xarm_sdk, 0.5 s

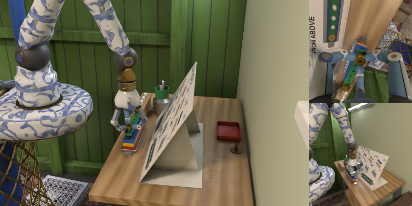R 383 -8 89, 0 -2 -100, -99 16 -1, 23, tips 0 -20 132, 17 9 132, -17 9 132. Base. Camera 647 -1020 669, -15 89 -42, 99 17 0
arm.set_servo_cartesian([383.0, -8.2, 89.1, -179.6, -1.1, -99.2])
arm.set_gripper_position(136)
arm.move_thumb(0.0, -20.3, 131.8)
arm.move_index(16.5, 9.5, 131.6)
arm.move_middle(-16.7, 8.5, 131.9)
base.move(0.0, 0.0, 0.0)

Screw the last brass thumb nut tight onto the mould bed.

arm.set_servo_cartesian([383.1, -8.4, 86.2, -179.5, -1.1, -99.2])
arm.set_gripper_position(46)
arm.move_thumb(0.0, -17.0, 129.8)
arm.move_index(10.0, 6.2, 127.9)
arm.move_middle(-11.1, 5.2, 128.7)
base.move(0.0, 0.1, 0.0)
